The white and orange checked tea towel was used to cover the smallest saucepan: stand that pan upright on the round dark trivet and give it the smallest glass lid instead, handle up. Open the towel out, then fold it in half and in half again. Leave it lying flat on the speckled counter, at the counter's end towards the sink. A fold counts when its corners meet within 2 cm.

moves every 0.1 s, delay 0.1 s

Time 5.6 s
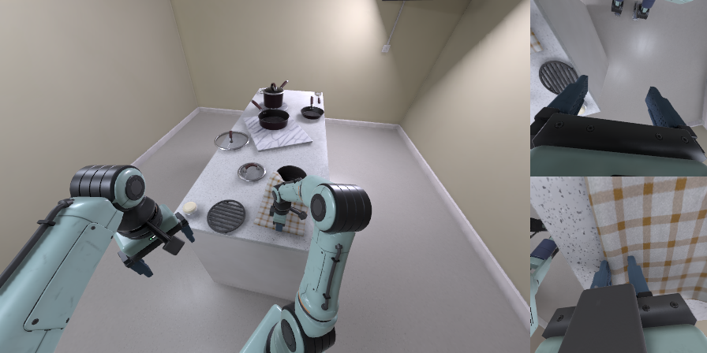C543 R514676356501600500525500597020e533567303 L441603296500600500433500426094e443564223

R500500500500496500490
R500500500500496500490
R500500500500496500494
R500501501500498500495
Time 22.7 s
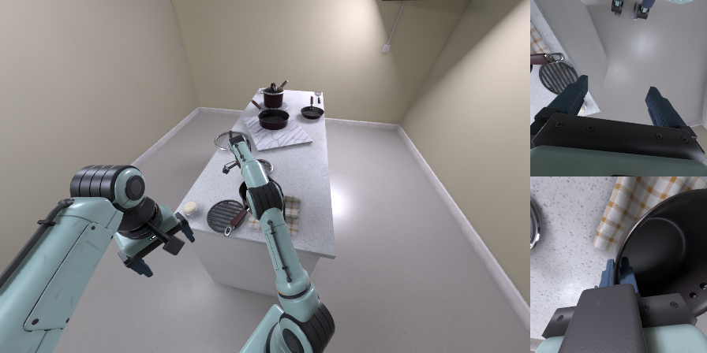C543 R484653394523597491533483407010e496596329 L441603296500600500433500426094e443564223

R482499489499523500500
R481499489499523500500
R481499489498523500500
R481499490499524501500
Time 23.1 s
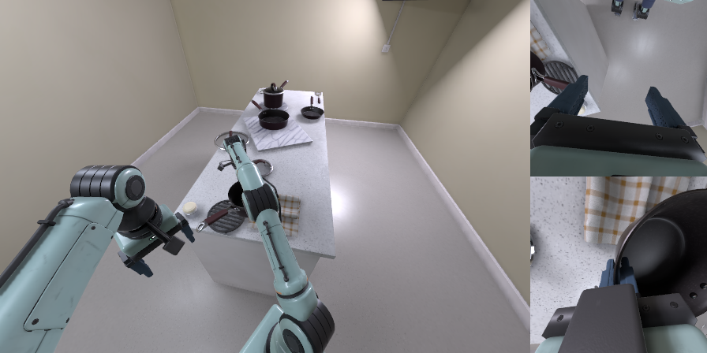C543 R477653391520597485505484401010e493599330 L441603296500600500433500426094e443564223

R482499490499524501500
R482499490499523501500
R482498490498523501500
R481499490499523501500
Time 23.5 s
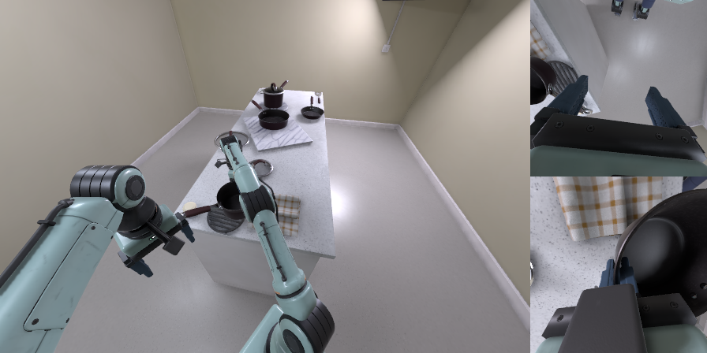C543 R472653388515597481480484403010e491600330 L441603296500600500433500426094e443564223

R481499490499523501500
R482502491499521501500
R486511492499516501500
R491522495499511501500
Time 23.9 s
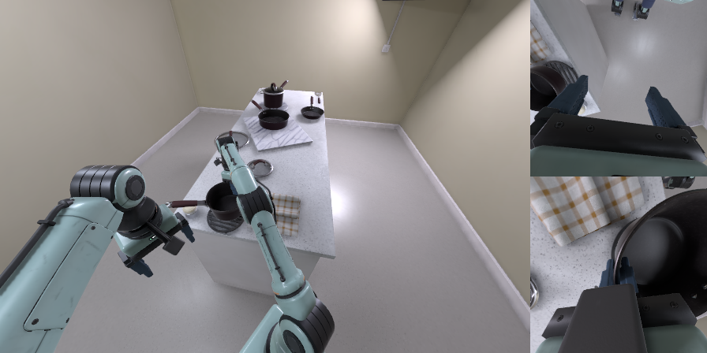C543 R464653385509597478452485414010e489601329 L441603296500600500433500426094e443564223

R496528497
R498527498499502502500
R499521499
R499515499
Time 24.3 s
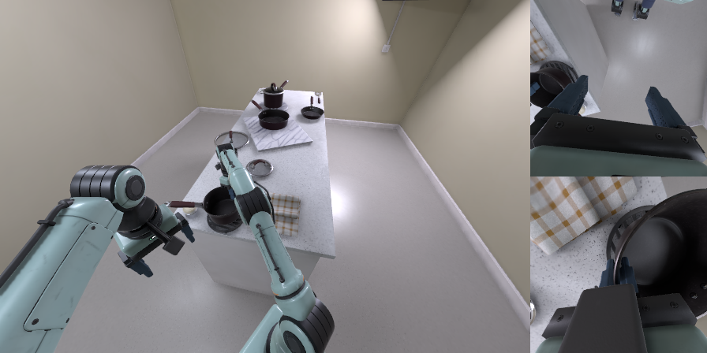C543 R463663384508597477446485417010e488600328 L441603296500600500433500426094e443564223

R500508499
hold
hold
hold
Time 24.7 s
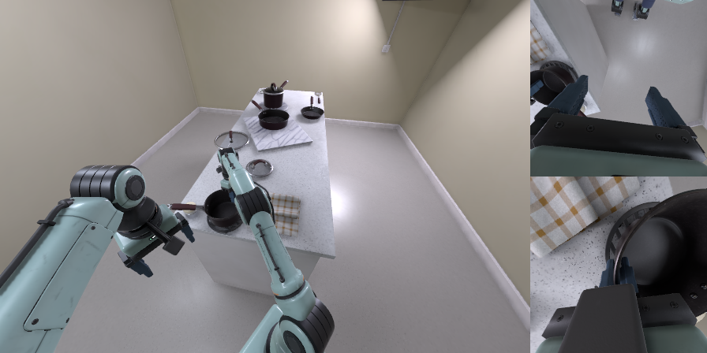C543 R463666384506597477446484417010e489600329 L441603296500600500433500426094e443564223

hold
R500501499499500502510
hold
hold
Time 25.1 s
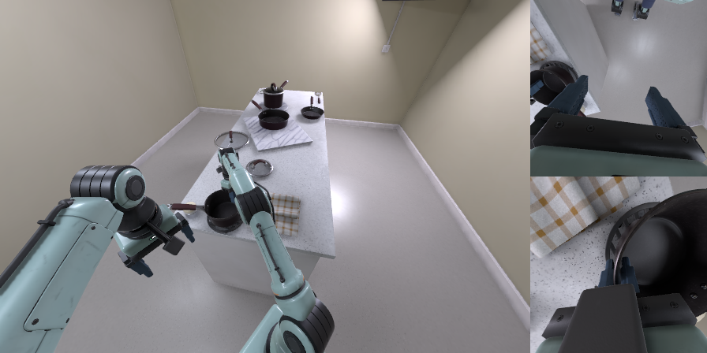C543 R463666384506597477447484417021e489600329 L441603296500600500433500426094e443564223

hold
R501500500499500499520
hold
hold
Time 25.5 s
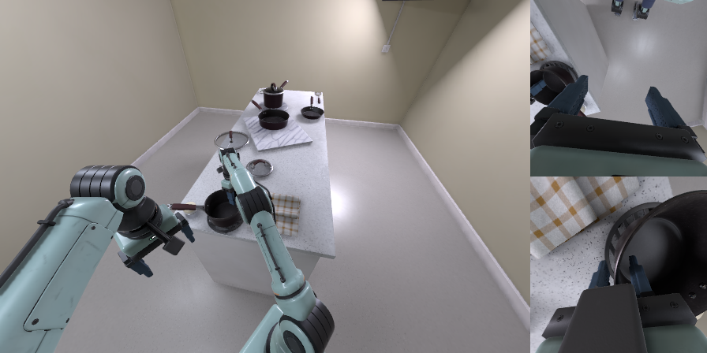C543 R463666384505597476447482417040e489601329 L441603296500600500433500426094e443564223

hold
R500497500
R500491500
R499478500
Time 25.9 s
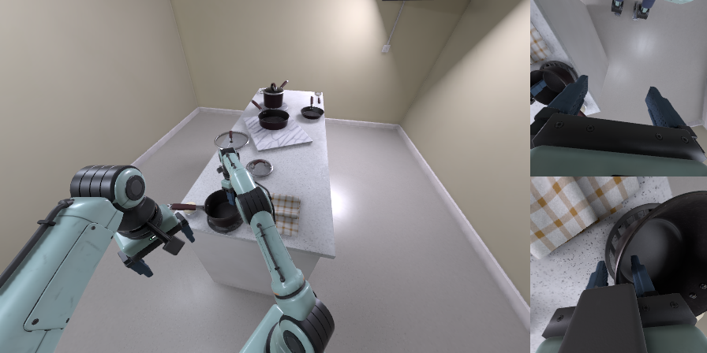C543 R463665384505597476447482417040e489601329 L441603296500600500433500426094e443564223

R500462500
R500453502502499501500
R502452504505498502500
R503461508509495503500
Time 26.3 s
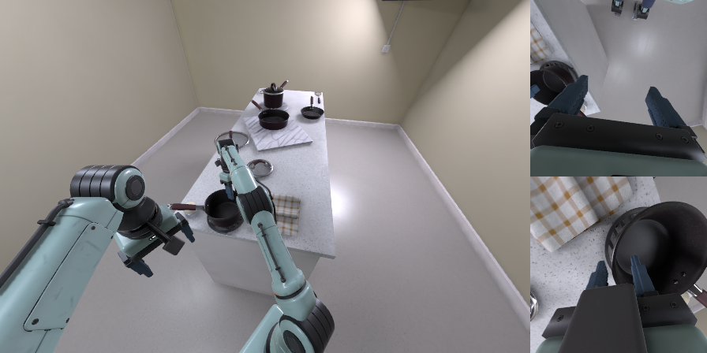C543 R463651384504597478447484416040e490599329 L441603296500600500433500426094e443564223

R504471513514492505500
R504479517517490506500
R506483519519488506500
R508487522518486504503
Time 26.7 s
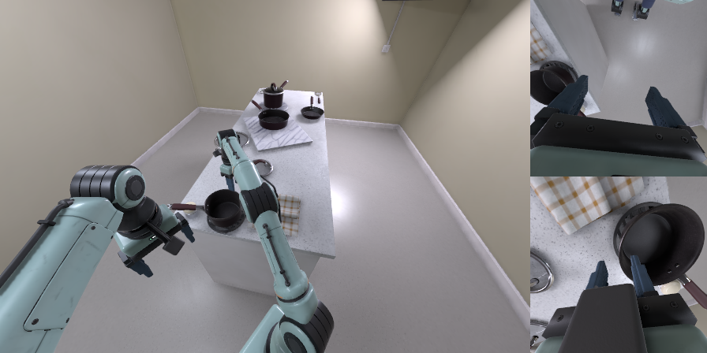C543 R464643388501600493456494411040e493591325 L441603296500600500433500426094e443564223

R510492525516484500500
R512498529513483496500
R512502530511482492500
R513504531510481490504
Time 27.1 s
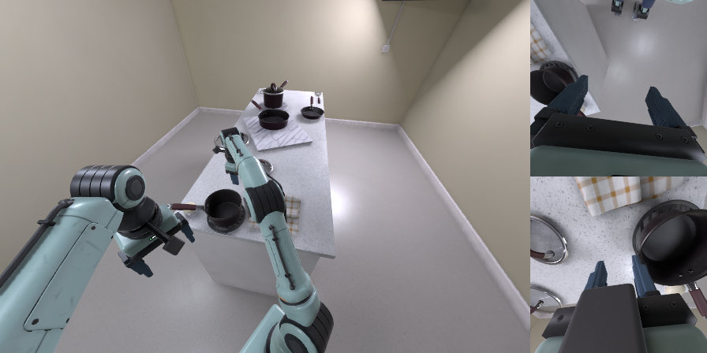C543 R468641398501599513476513404043e496586322 L441603296500600500433500426094e443564223

R513504531510481490500
R514504531510481490500
R514504531511481490500
R514504531511480490504
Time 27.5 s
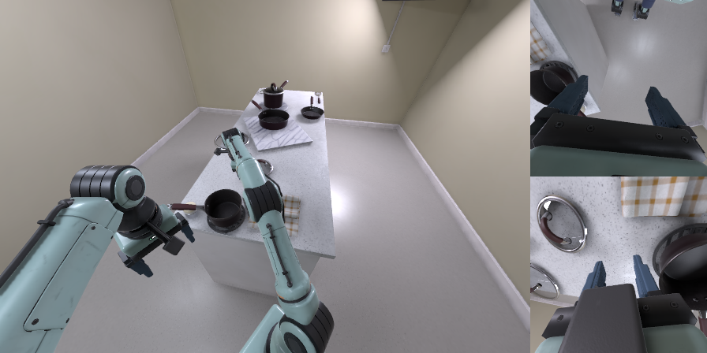C543 R473642409509596526500526403047e495589324 L441603296500600500433500426094e443564223

R513504531510480490500
R513503531510481490500
R513504531510481490500
R513504531510481491505
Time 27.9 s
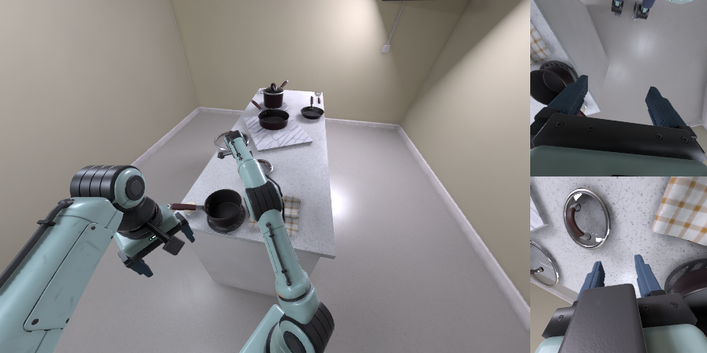C543 R477643419512591539526535410051e496591326 L441603296500600500433500426094e443564223

R513504531510481491500
R513504531510481490500
R513504531510481490500
R512504531510481490504
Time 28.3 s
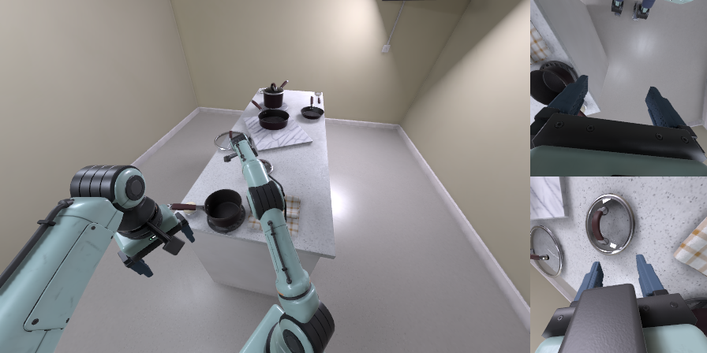C543 R481645429512585551546540421056e497592327 L441603296500600500433500426094e443564223

R512503531510481490500
R512503531510481490503
R512503531511480490500
R513503530511481491500
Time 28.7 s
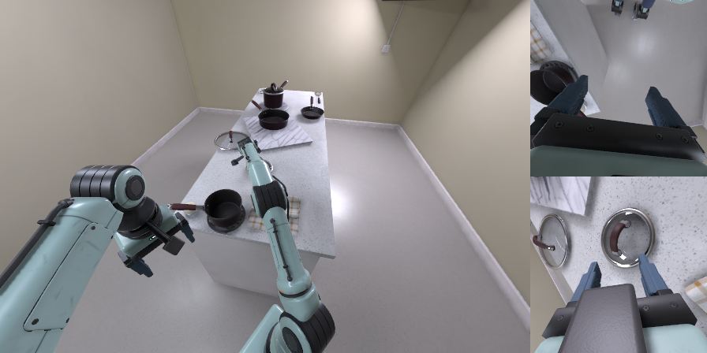C543 R486646441508576564570541442063e501595331 L441603296500600500433500426094e443564223

R512503529510481491500
R511503526509484492503
R508502521507487493500
R505501513505492496500
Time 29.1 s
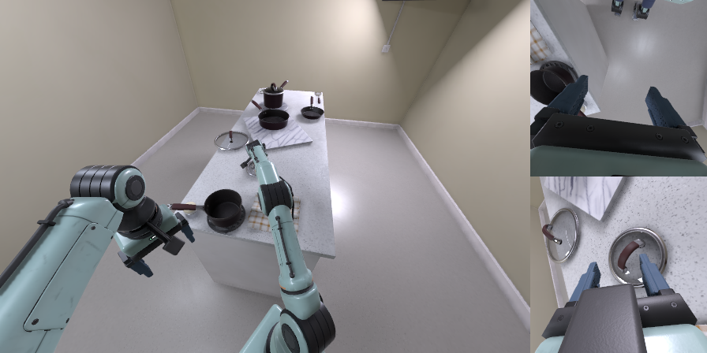C543 R490647450502569573584539461066e505599334 L441603296500600500433500426094e443564223

R502500506
hold
hold
R499505503
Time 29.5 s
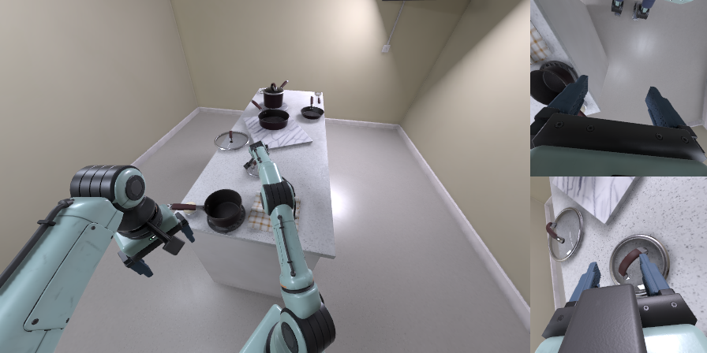C543 R491647451500567574586538465066e506599335 L441603296500600500433500426094e443564223

R499511506
R497523512
R497531516
R497537516500499500500
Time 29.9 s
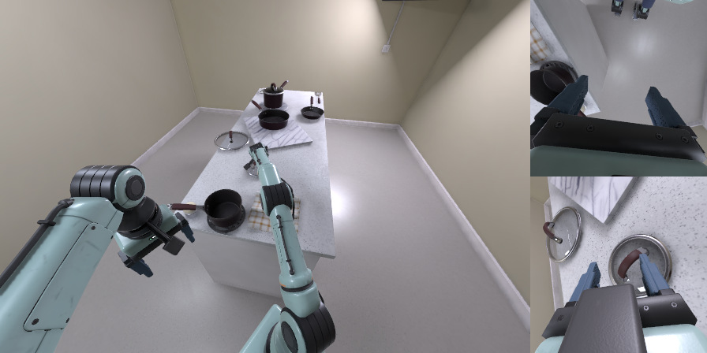C543 R490652454500567574585538465066e506602336 L441603296500600500433500426094e443564223

R498536513
R498530508
R499522504500500500500
R499513502
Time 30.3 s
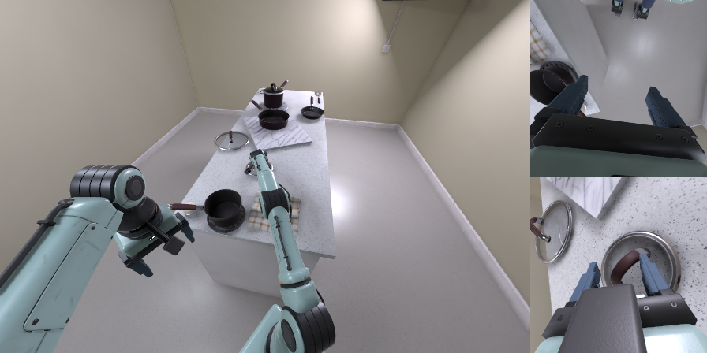C543 R489664458500567574586538466066e505615341 L441603296500600500433500426094e443564223

R499507501500500500483
R500502501500500500500
hold
hold
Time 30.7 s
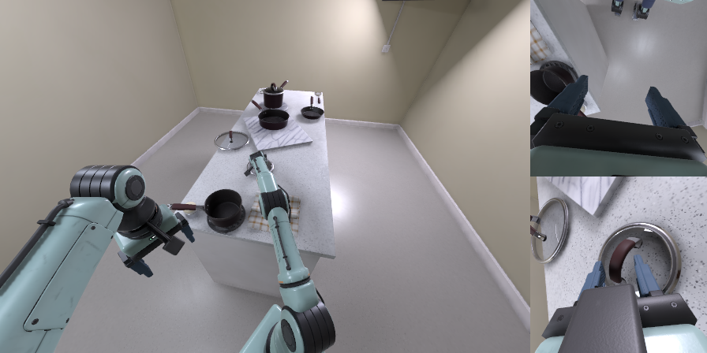C543 R489666458500567574586538465049e504616342 L441603296500600500433500426094e443564223

R500499500
R500499500500500500484
hold
hold
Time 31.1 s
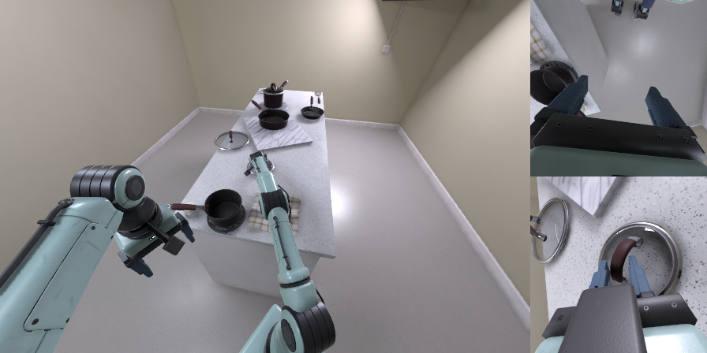C543 R489666458500567574586538465033e505616342 L441603296500600500433500426094e443564223

R500500500500500500483
hold
hold
hold
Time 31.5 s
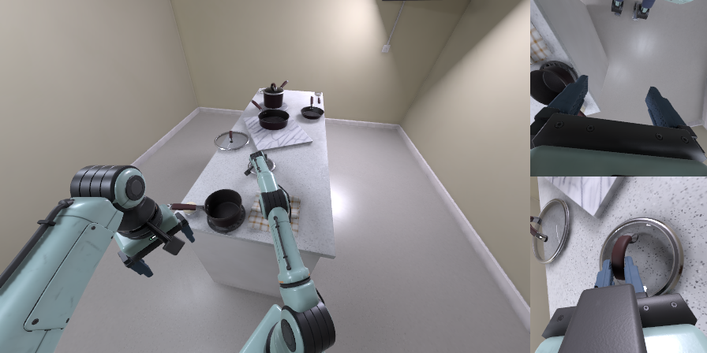C543 R489665458499567574585539465022e505616342 L441603296500600500433500426094e443564223

hold
R500501500500500499490
hold
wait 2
R500496498
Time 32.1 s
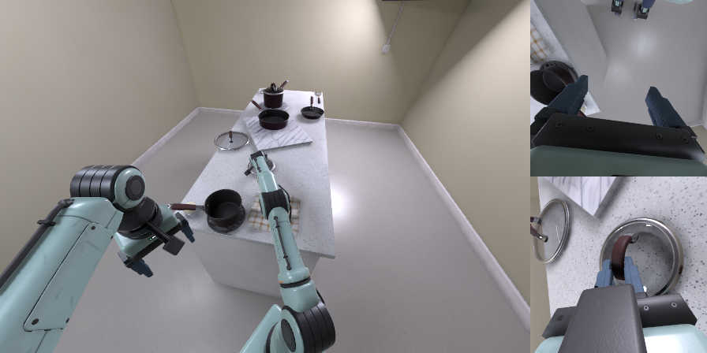C543 R489665458499567574585539465021e505616342 L441603296500600500433500426094e443564223

R501489495
R502474491
R503458487
R503444482
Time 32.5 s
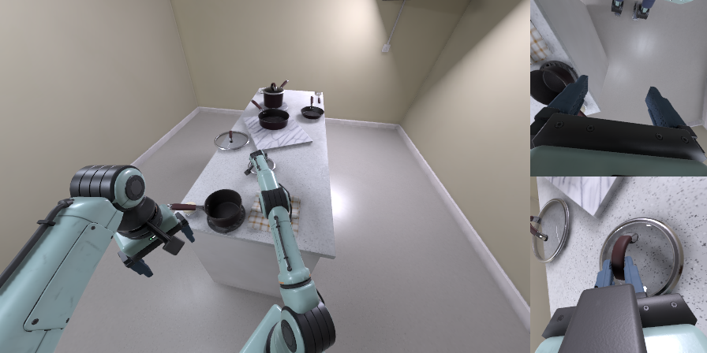C543 R490659455500568574586538465021e505609339 L441603295500600500433500426094e443564223

R504440478
R504441478
R504447480
R503459485
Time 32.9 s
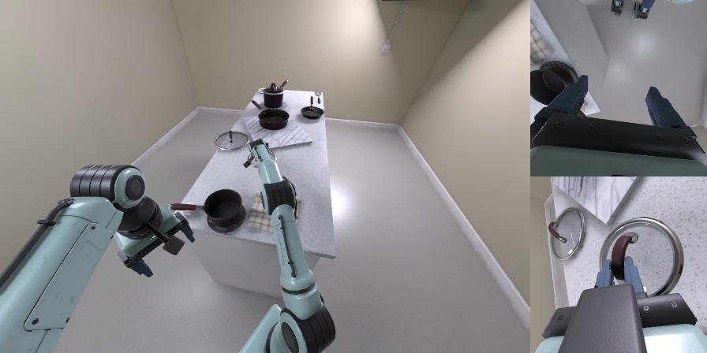C543 R491640448500567574586538465021e507594332 L441603296500600500433500426094e443564223

R502472490
R501484495
R501493498
hold
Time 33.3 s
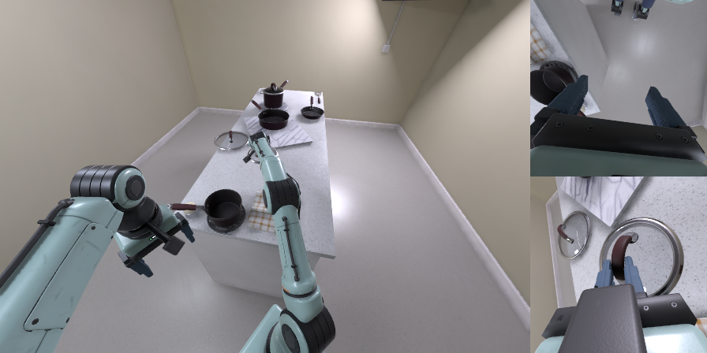C543 R492633446500568574586538465021e508590329 L441603296500600500433500426094e443564223

hold
R497498494501498500500
R494498487500497500500
R488497474500493500500
R482497462499490500500
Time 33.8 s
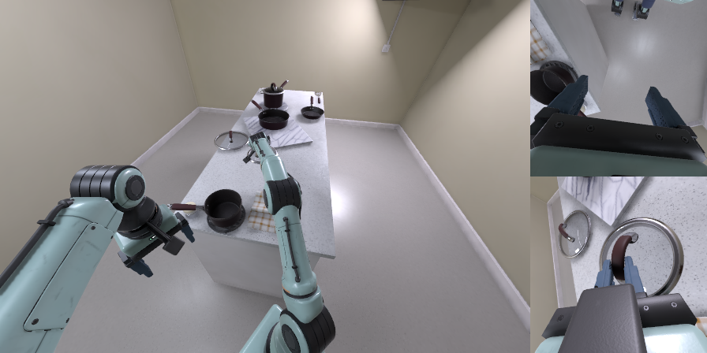C543 R490633443498568574586538467021e509586326 L441603295500600500433500426094e443564223

R477496451499486500500
R473496443499484500500
R471496440499483500500
R470497438498482501500
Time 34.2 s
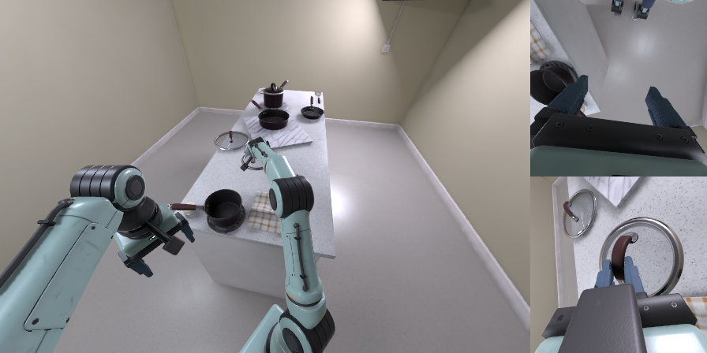C543 R484632430488568572590538479021e514577317 L441603296500600500433500426094e443564223

R470497439498482501500
R471496439498482501500
R471496439499482500500
R470496439499483500500
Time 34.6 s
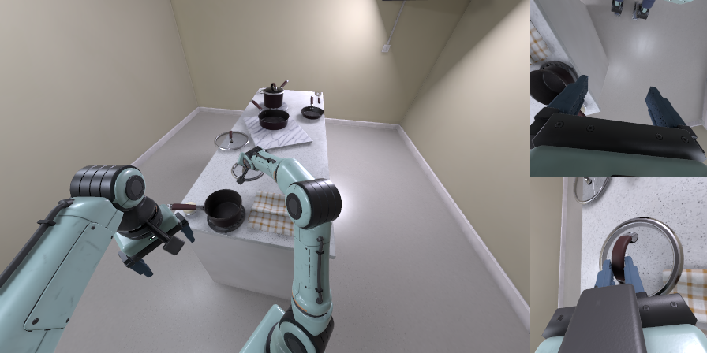C543 R472631407471569566592539499021e525567304 L441603296500600500433500426094e443564223

R470496439499483501500
R471497441498484501500
R473500445499486501500
R474504449499490500500
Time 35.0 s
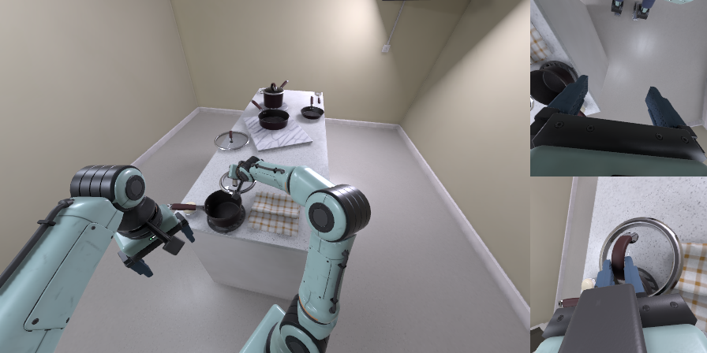C543 R462630386458570558590540517021e533565297 L441603296500600500433500426094e443564223

R476508454500494500500
R479510460
R484510468
R489507477
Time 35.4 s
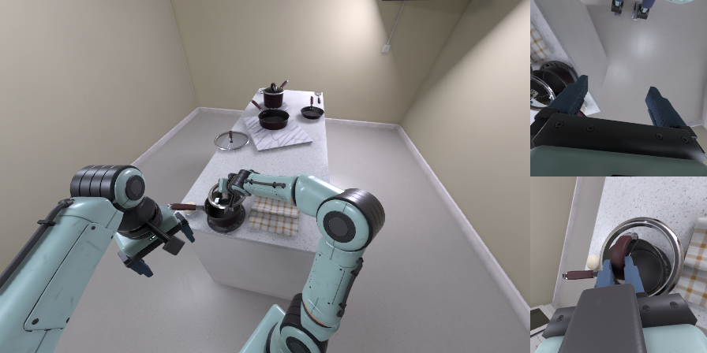C543 R454633371454571554589540523021e535564294 L441603296500600500433500426094e443564223

R494503487
R497501494
hold
hold
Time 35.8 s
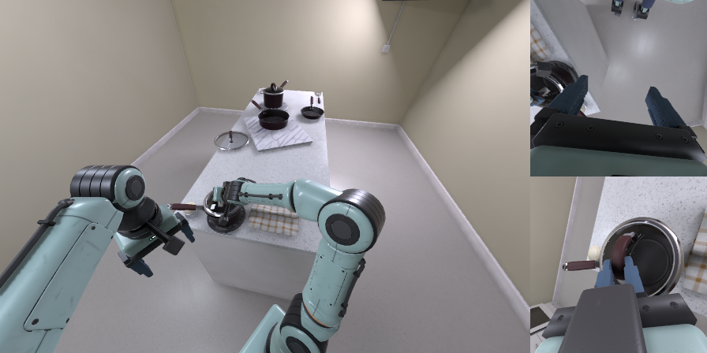C543 R452635367454571554589540523021e535564294 L441603296500600500433500426094e443564223

hold
R498502501
R496506502
R496510502
R497511501500499500500
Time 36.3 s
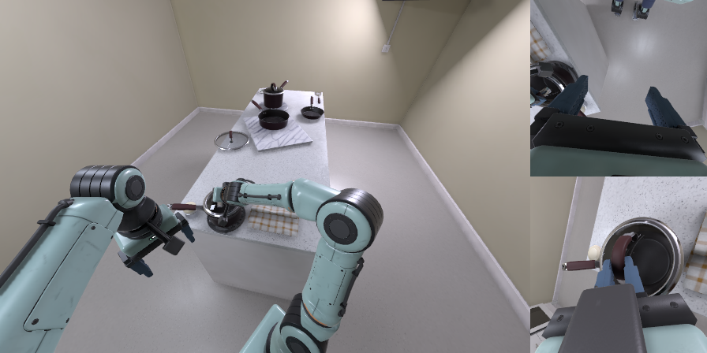C543 R451637367454571554589540523021e533564295 L441603296500600500433500426094e443564223

R499511500
R500509500
R501506500
hold
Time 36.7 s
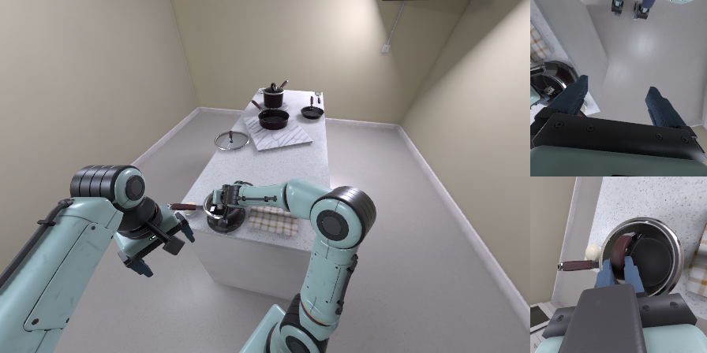C543 R451640367453570554588540524021e532564296 L441603296500600500433500426094e443564223

hold
hold
R500502499499501499509
R500501500499501499525
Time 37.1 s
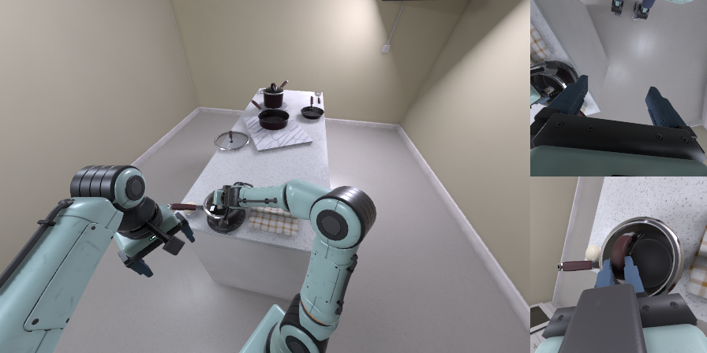C543 R451640368453570554588541524022e532564296 L441603296500600500433500426094e443564223

R499496499 L501500501500501500500
R501491499 L501501501500504500500
R503480496 L504504503500509500500
R505469494 L506507505500515500500
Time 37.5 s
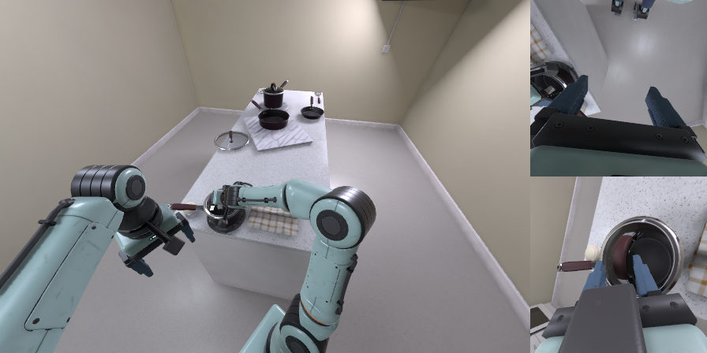C543 R451639367454570554589540523046e533564295 L441604296500600500431500427094e443564223

R507460492 L509510506500520500500
R510458491500499499500 L510511507500522500497
R516463491500496498500 L512512508501523500500
R523471492501493497500 L514513510503523500496
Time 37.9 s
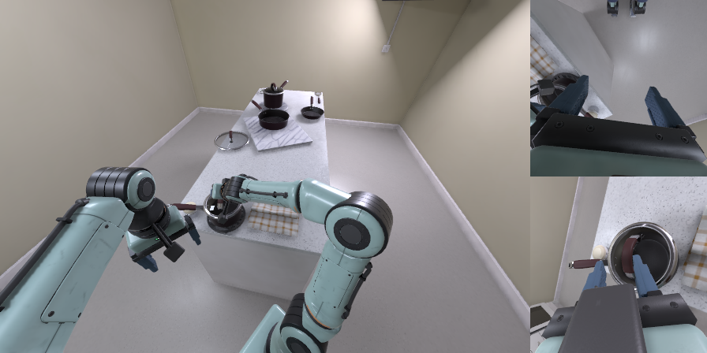C543 R454626365454571554589540524046e540564290 L444607298500600500417500445091e443564225

R532483493502489495500 L517515512505523500500
R539493494504486493500 L520517513506522499495
R544500494504484491500 L521517514507522499500
R547503495504483491500 L521517514507522499496
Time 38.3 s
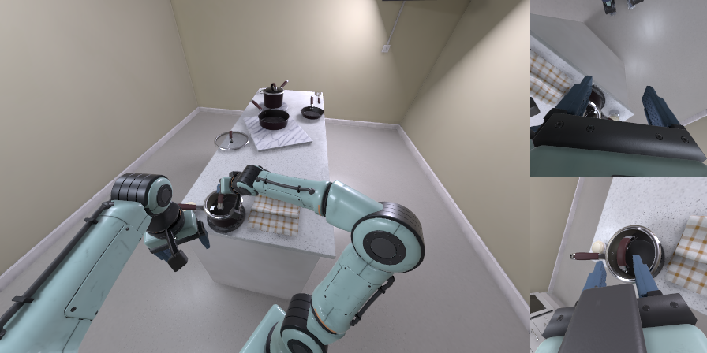C543 R464620362452572550587534536046e552566285 L450612302501600505405503469082e443564225

R547503495504482491500 L521518514508522499500
R547503495504482491500 L521518514508521499495
R547503494504482490500 L522518514508521499500
R547503494505482490500 L522517514508522500495
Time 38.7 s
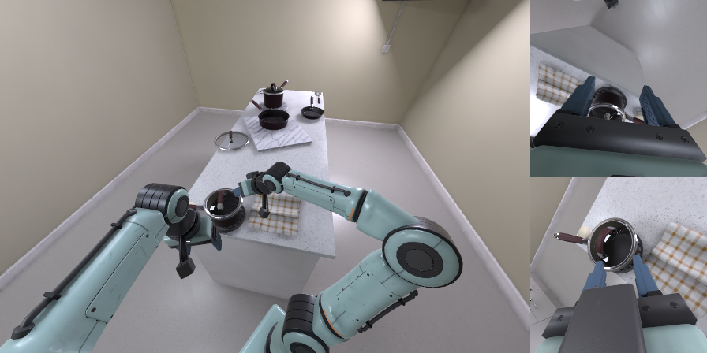C543 R481621360450575543581522555046e565572282 L457618307504599514400505494073e443564225

R548503494505482491500 L522518514508522500500
R548503495505482491500 L521518514507522500496
R548503495504483491500 L521518514507522499500
R547504495504483490500 L522518514507522499495
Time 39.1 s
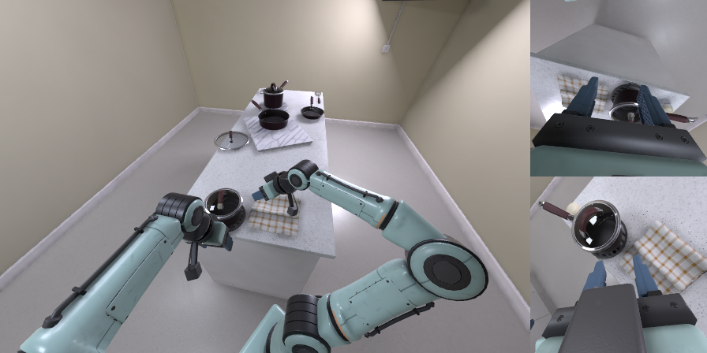C543 R497622358450578537569511572046e577581280 L465624311509597521402505521064e443565227

R546506495503484491500 L524519515507522498500
R546508494503484492497 L528520515507522498497
R546513494501486494497 L533522518506522498500
R546517493500488495500 L538524520505522497497
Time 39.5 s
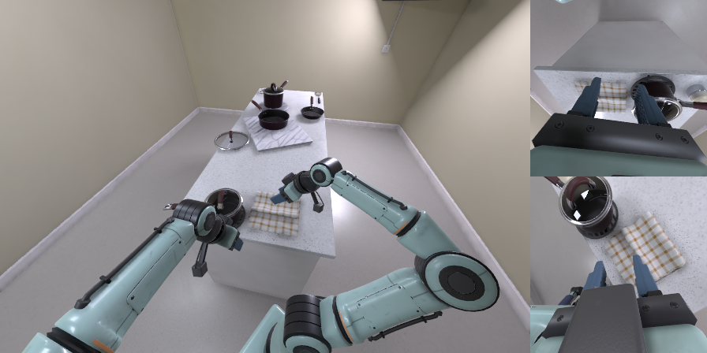C543 R511624356451581531556502583043e584587278 L472630316516596524410504543056e442566230

R545521493499490495500 L542526521504523497500
R545523493499491496500 L544526522503523496497
R545524493499492496500e517526492 L544526522503523496500
R545524493499492497497e516526492 L545526521503522496496
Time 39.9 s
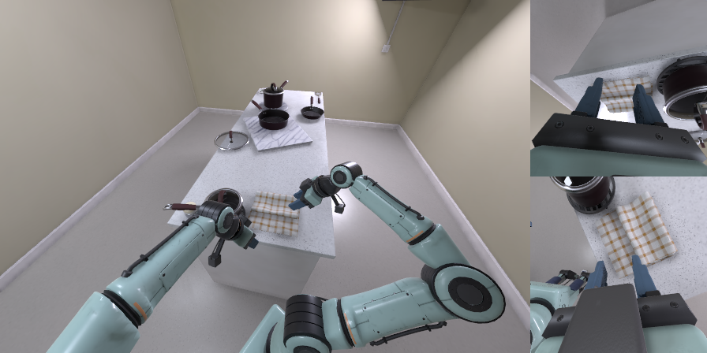C543 R527630354452584525545499589043e590595275 L486639323526594524425504566050e443571240

R544524493499491496500e514524492 L545527521504522496500
R544524493499491496500e511520491 L545527522504522497497
R545524492499491496500e510520493 L545526522504523497500
R545524493498492496497e509519493 L545526522503523496497
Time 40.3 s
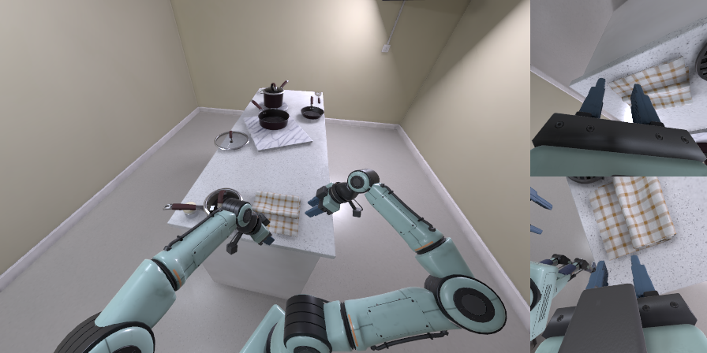C543 R544639351453586518534499594040e596605271 L503649331536591518448504585043e448582257

R545524493498492496500e509521495 L544527522503523496500
R544524493498492497500e507518496 L545527521503522496497
R542523493499492497500e506517496 L543526521504521497500
R539521494499492497500e505514497 L540524519503520497500
